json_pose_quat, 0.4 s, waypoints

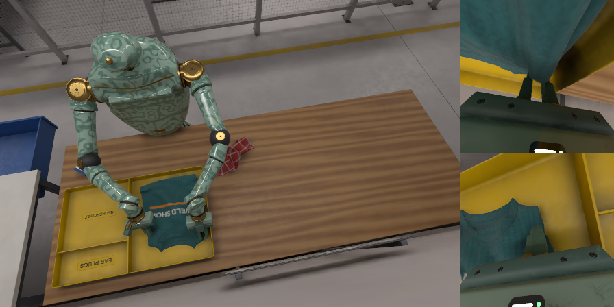R 672 -90 25, 51 10 -86, 1 -99 -11, 0. L 728 157 29, 59 -1 -81, 0 100 -2, 18. Base. Camera 852 290 1137, -42 5 -91, 18 98 -3
{"right": {"position": [0.672, -0.090, 0.025], "rotation": [0.053, -0.964, 0.011, -0.262], "gripper": 0.000}, "left": {"position": [0.728, 0.157, 0.029], "rotation": [0.308, -0.004, 0.951, -0.008], "gripper": 0.018}, "base": [0.000, 0.000, 0.000]}

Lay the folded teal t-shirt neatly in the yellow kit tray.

{"right": {"position": [0.672, -0.091, 0.024], "rotation": [0.052, -0.964, 0.011, -0.261], "gripper": 0.003}, "left": {"position": [0.727, 0.159, 0.045], "rotation": [0.309, -0.004, 0.951, -0.008]}}
